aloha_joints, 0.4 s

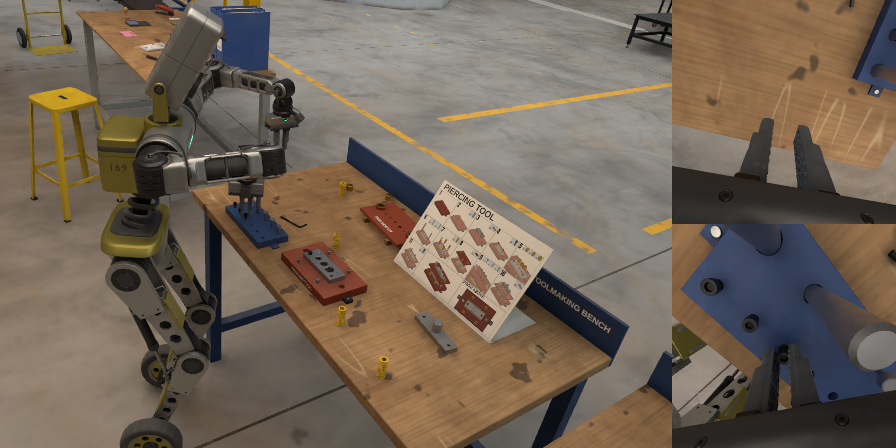R joints 94 -14 -110 96 -88 69 20, 267 127 49, 0 -1 -100, 100 -3 0, 11. L joints 118 77 -112 113 -82 93 -25, 375 359 192, 0 0 -100, -87 -50 0, 22. Torso joints 416. Base. Camera 322 -1542 1032, 13 85 -51, 99 -9 10
[2.066, 1.346, -1.955, 1.978, -1.437, 1.616, -0.435, 0.20, 1.638, -0.242, -1.924, 1.673, -1.540, 1.203, 0.357, 0.10, 0.416, 0.000, 0.000, 0.000]

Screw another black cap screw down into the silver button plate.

[2.066, 1.346, -1.955, 1.978, -1.437, 1.617, -0.434, 0.20, 1.729, -0.062, -1.832, 1.779, -1.467, 1.277, 0.006, 0.00, 0.416, 0.000, 0.000, 0.000]
